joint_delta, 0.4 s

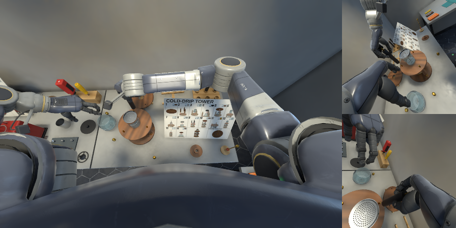R joints -6 71 -90 85 38 -63 57, 421 197 306, 4 3 -100, 73 68 5, 17, tips 15 28 125, 24 58 126, 6 62 126, -10 43 56, -22 42 51. L joints 101 77 -99 96 116 -74 -82, 332 371 312, 2 -5 -100, -34 94 -6, 88, tips 15 5 125, 23 -98 127, 6 -98 126, -10 -40 66, -21 -39 60. Torso joints 770. Base. Head -3 66. Camera 93 0 828, 41 -2 -91, -5 -100 0

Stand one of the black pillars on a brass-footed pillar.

R489481492480488529488485t502514497i499492498m500494498r500500500l500500500 L500500500500500500500501t501499500i500498499m500500500r500500499l500500500 B500500500
